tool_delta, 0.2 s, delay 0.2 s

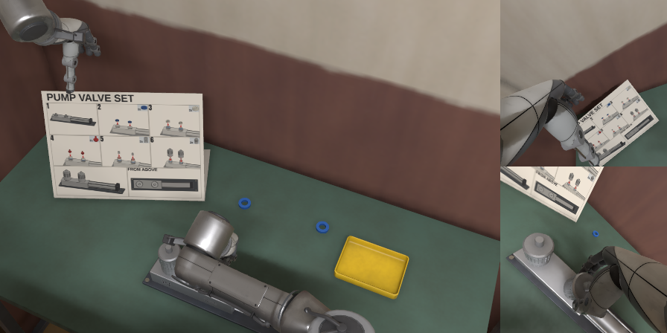R -88 1112 629, -7 96 -28, 25 29 92, 48, tips 13 19 134, 27 83 135, 8 84 135, -11 44 65. L -356 747 905, 0 100 0, -15 0 -99, 104, tips 9 10 133, 25 -112 135, 6 -113 135, -11 -113 131. Camera 1227, -1 76 65, 100 1 0

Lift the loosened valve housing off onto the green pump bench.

R500500498501472409486t504543484i497477494m499476492r500502496 L500500499500500500500
